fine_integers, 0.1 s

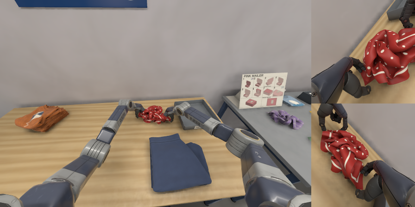R 677 -111 841, 4 1 -100, 94 34 4, 50, tips 15 15 124, 24 79 125, 6 79 125, -10 40 66, -21 39 59. L 722 134 837, 4 -1 -100, -95 31 -4, 50, tips 15 -15 124, 24 -79 126, 6 -79 125, -10 -40 66, -22 -39 60. Base. Head 0 40. Camera 120 0 1465, 76 0 -65, 0 -100 0
67704,-11136,84053,17852,25553,505,4977,1498,1454,12435,2366,7915,12518,607,7948,12527,-979,4019,6640,-2104,3903,5932,72225,13440,83708,-18265,25274,-506,4963,1505,-1469,12433,2374,-7922,12553,636,-7941,12538,-952,-4045,6631,-2162,-3871,5994,0,0,0,-13,7006

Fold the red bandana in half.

67737,-11108,83898,17854,25554,502,5010,1489,1437,12435,2365,7960,12567,604,7966,12531,-1014,4025,6679,-2071,3905,5921,72249,13459,83517,-18241,25271,-489,4969,1512,-1449,12433,2372,-7888,12551,631,-7897,12532,-953,-4049,6638,-2148,-3864,5993,2,-2,1,-13,7010
